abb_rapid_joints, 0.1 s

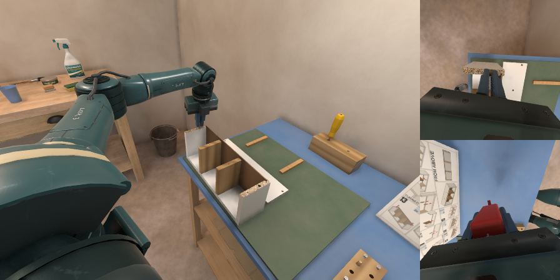R joints 81 58 -71 101 -93 101 -48, 462 -300 1014, 1 1 -100, -100 0 -1, 42. L joints 89 61 -91 67 -103 84 72, 533 526 970, 8 22 -97, 91 -42 -2, 6. Torso joints 411. Base. Head 43 36. Camera 92 58 1355, 59 55 -59, 68 -73 0
T_ROB_R: MoveAbsJ [80.8,58.1,-71.5,100.9,-92.5,100.8,-48.2], vmax, fine, tool0;
T_ROB_R: g_MoveTo 41.8;
T_ROB_L: MoveAbsJ [88.8,61.4,-91.2,67.4,-102.9,84.3,72.3], vmax, fine, tool0;
T_ROB_L: g_MoveTo 6.2;
Set_torso [411.4];
Set_base [0.0,0.0,0.0];
Set_head [43.0,36.2];

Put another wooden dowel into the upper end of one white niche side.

T_ROB_R: MoveAbsJ [81.0,57.8,-71.5,100.6,-92.5,101.1,-48.1], vmax, fine, tool0;
T_ROB_R: g_MoveTo 31.8;
T_ROB_L: MoveAbsJ [87.7,61.1,-91.5,66.6,-102.7,83.3,72.0], vmax, fine, tool0;
T_ROB_L: g_MoveTo 0.2;
